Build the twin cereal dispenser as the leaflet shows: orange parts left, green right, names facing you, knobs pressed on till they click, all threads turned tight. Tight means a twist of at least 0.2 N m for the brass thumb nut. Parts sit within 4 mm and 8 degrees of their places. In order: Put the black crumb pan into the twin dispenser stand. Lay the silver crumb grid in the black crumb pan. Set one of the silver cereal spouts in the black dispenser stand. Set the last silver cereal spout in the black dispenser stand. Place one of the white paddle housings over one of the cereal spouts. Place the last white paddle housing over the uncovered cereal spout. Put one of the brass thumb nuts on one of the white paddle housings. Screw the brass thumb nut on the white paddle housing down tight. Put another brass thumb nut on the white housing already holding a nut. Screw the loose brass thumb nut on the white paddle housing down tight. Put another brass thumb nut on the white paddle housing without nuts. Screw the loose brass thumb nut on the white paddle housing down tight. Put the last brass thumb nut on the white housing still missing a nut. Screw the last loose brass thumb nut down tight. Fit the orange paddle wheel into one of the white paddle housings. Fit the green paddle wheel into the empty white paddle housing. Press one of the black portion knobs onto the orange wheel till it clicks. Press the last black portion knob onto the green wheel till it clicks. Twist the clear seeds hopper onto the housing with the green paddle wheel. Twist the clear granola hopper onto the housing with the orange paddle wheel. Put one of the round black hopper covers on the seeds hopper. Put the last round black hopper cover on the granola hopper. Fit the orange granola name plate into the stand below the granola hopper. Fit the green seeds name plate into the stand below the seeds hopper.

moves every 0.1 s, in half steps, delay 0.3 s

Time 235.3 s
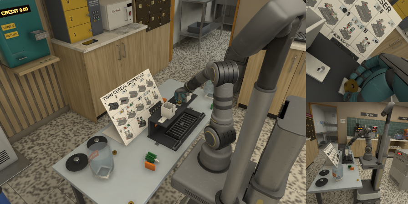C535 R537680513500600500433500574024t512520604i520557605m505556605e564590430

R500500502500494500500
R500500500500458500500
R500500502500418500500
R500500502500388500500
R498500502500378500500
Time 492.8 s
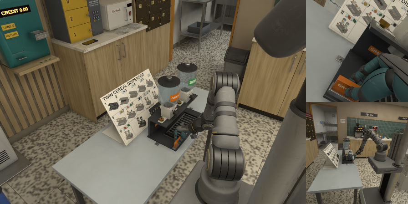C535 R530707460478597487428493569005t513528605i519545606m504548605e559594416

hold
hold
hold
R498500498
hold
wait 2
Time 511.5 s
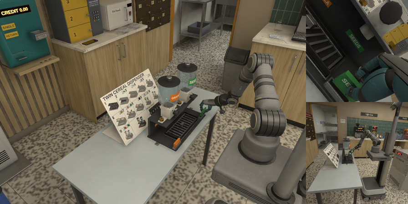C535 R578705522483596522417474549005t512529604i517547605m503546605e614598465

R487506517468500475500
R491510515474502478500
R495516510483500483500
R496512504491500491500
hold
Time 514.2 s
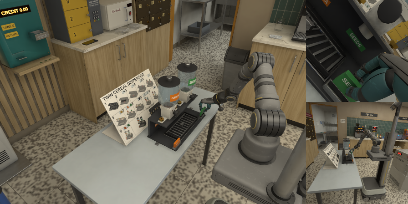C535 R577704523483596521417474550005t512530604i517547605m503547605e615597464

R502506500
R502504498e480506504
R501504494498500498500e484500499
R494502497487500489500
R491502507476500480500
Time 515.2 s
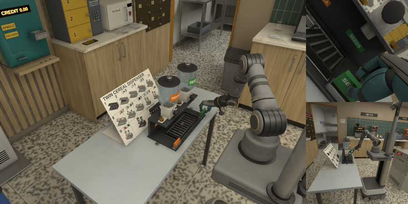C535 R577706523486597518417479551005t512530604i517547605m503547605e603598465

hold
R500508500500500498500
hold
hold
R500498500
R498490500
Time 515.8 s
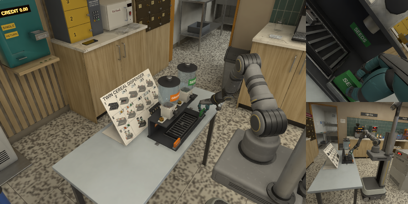C535 R576707524493599511416488553005t513529604i517547605m503546605e601598465

R498482500
R500476498
R500482498
R500490500
R500498500498500500500
hold
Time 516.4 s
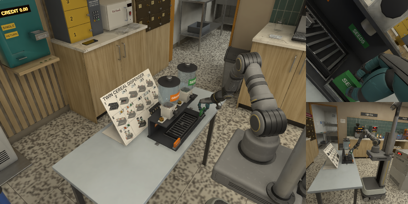C535 R576704524493599510416488553005t513529604i517547605m503546605e601596464

hold
R498500500t500515495m501493497
R500500500502498502500
R504500496508496505500
R509502491517492511500
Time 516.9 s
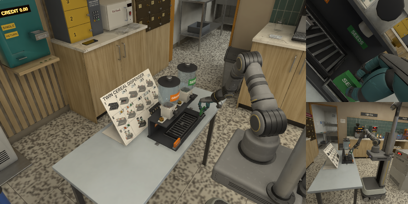C535 R576703524493599510416489553005t512529604i517547605m503546605e601596463

R509506491515494509500
R506508496
R500506496
R499504494498500498500
R496504498487500491500
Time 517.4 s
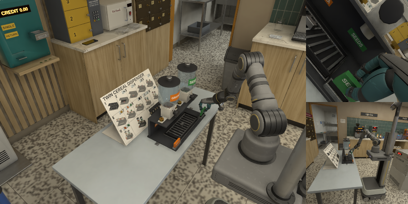C535 R577704523487598517415480549005t512529604i517547605m503546605e603597464

R491504507476500480500
R487504515468500475500
R487506517468500473500
R491512513474500478500
R495518508483500483500
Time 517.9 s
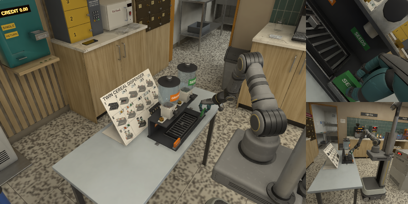C535 R577706523494600508414491550005t512529604i517547605m503546605e599597464

R498514504
hold
hold
hold
Rt500508497i500496498m501496498
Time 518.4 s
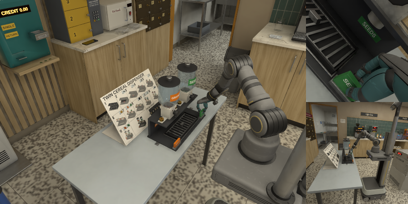C535 R576708525507599492414510550005t512529604i517547605m503546605e592601465

Rt500501500i500499500m500500501
Rt500499500i500501500m500501500
Rt500499500i500502500m500502500
R498500500t500498500i500502500m500502499
Rt500498500i500503500m500503500
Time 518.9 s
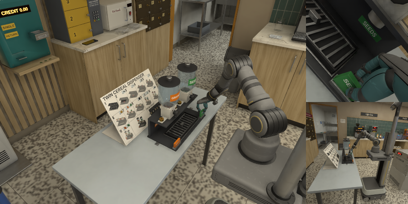C535 R576708525507599492414510550007t512528605i517548605m503547606e592601465

Rt500493500i500508500m500509500
Rt501495500
hold
hold
hold
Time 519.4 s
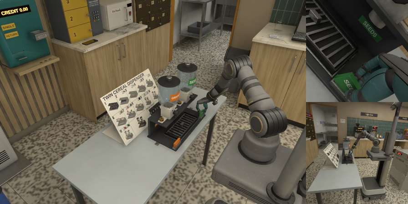C535 R575708524507599493414510550018t512523605i517554605m503554606e592601465

hold
R500490500
R500472500
R500458500
R500450500
R500460500
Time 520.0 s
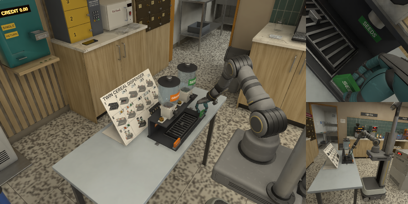C535 R575707525507599493414510550024t513521605i517557605m503557606e592600465

R500474500
hold
hold
hold
R502506502493506511500
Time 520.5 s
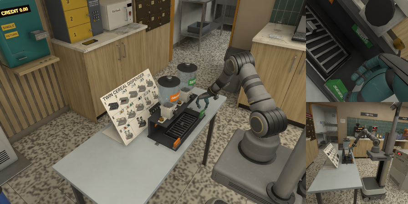C535 R576699524507599493414510550024t513521605i517557605m503557606e592595462

R506510503486512521500
R508514503480516528500
R508516503480514528500
R506522501486510521500
R504526502491508515500
R502528500
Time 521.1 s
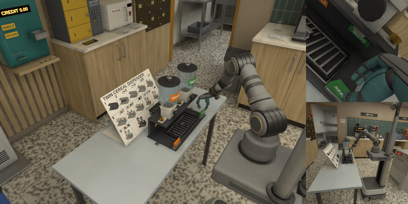C535 R576701525494599484417504555024t513521605i517557605m503557606e596600465

R502526500
R500516500
hold
hold
Rt500504500i501499501m500497500
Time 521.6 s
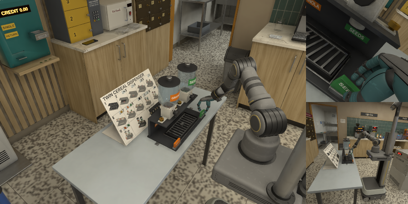C535 R577707525485597479419500559024t513521605i517557605m503557606e599605468

Rt500506500i501497501m500494500
Rt500506500i500496500
Rt500505500i500493500m500494500
Rt500505500i500493500m500494500
Rt500505500i500494500m500494500
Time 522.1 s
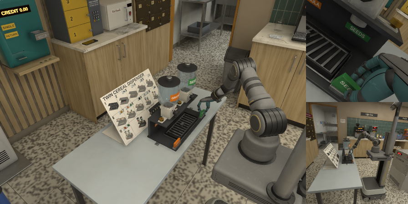C535 R577707525485597479419500559015t513526605i518555606m503553606e599605468

Rt500505500i500493500m500494500
Rt500503499i500497499m500498499
Rt501509497i499494498m501497498
Rt501516494i499491496m501495497
Rt502519492i499489495m501494496
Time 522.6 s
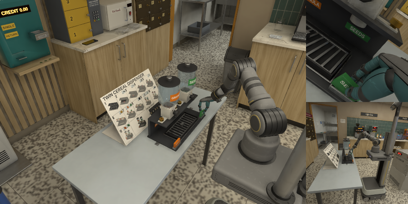C535 R577707525485597479419500559007t513528606i518548607m503547607e599605468

Rt502518493
Rm500493497
Rt502516494
hold
hold
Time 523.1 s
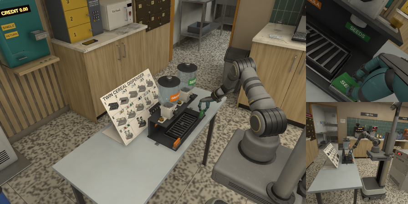C535 R577707525485597479419500559005t513530604i518547606m504548605e599605468

R498498498506498497500
R498496498509496493500
R498494496513494491500
R498494496513494491500
R498496498511496493500
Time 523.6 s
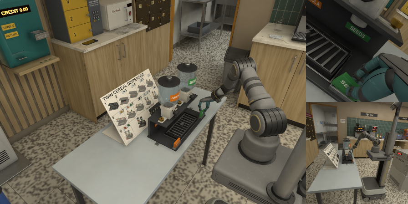C535 R576707524487597482419500558005t513530605i518547605m503547606e599604468

R500498502508496495500
hold
R502498504502498498500
R500498502502498498500
R500500500504498498500
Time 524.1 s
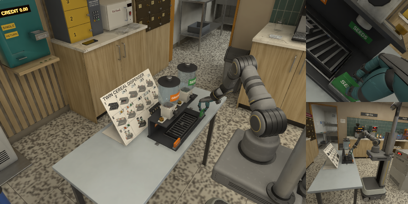C535 R577706525492599489416500555005t513530605i518547605m503547606e598602467

R498500498508500495500
R498502496509500493500
R496502496511500493500
R496504494511500493500
R498504496
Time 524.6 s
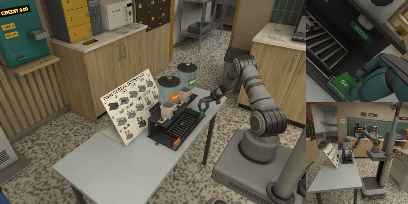C535 R577706525495600493416500554005t513530605i518547605m503547606e598600466

R498506496506500496500
R498510498
R498510498504500498500
R498508498
hold
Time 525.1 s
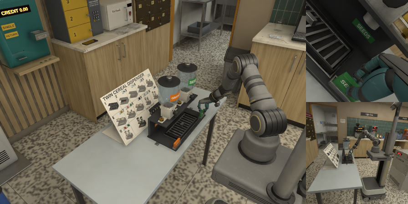C535 R576708524499600499416500554005t513530605i518547605m503547606e598599465

R500500500t500516494
hold
hold
Rt500508497i500495498m500497498
Rt501500500i500501500m500499500
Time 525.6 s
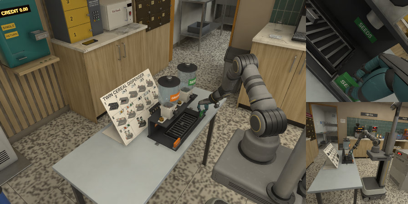C535 R576709524500600500416500554005t513530605i517547605m503547606e598599465

Rt500499500m500501500
Rt500499500i500502500m500502500
Rt500498500i500502500m500503500
Rt500498500i500503500m500503500
Rt500492500i500508500m500509500
Rt500494500
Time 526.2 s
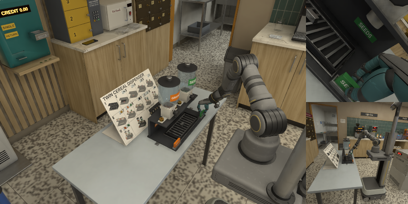C535 R576709524500600500416500554010t513527605i518550606m503549606e598599465

hold
Rm500502500
hold
hold
R500486500
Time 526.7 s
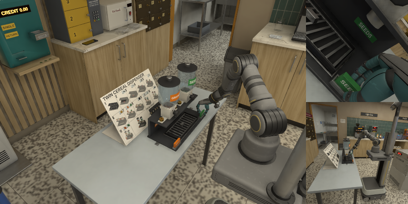C535 R576709524500600500416500554025t513521605i518558606m503558606e598599465

R500462500
R509442493502500502500t500496500i500504500m500504500
R525432482504500506500t500490500i500510500m500510500
R543432468507500509500t500485500i500515500m501514500
R557436459507500511500i500511500e531446459
R564440452509500513500m500506499
R568442452509500513500
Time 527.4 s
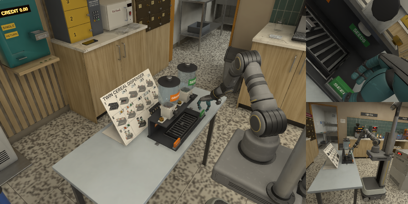C535 R579699522498600502416497554037t513515605i518564606m503565606e601590460

R568442452509500515500
R568442452509500515500
R553452461507500511500
R530472477
R509492493500498502500
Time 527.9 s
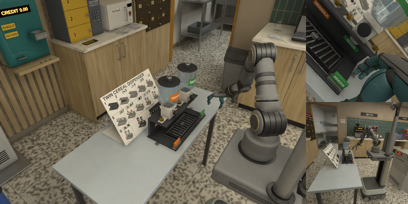C535 R593685512487599510417484554055t513505605i518573606m503573605e609580449

R500500500
hold
hold
hold
hold
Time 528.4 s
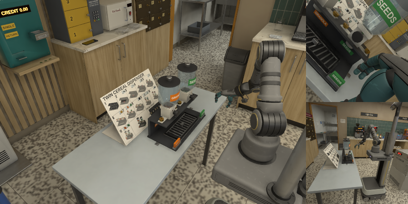C535 R598680508483598512418479553055t513505605i518573606m503573605e611578447

hold
hold
hold
hold
hold
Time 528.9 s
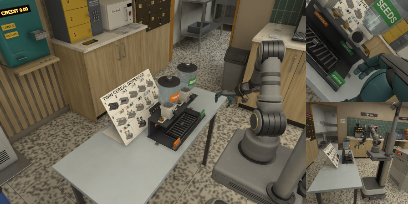C535 R598680508483598512418479553055t513505605i518573606m503573605e611578447

hold
hold
hold
hold
hold
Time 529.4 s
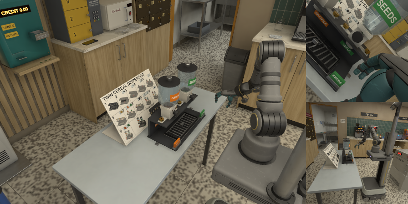C535 R598680508483598512418479553055t513505605i518573606m503573605e611578447

done
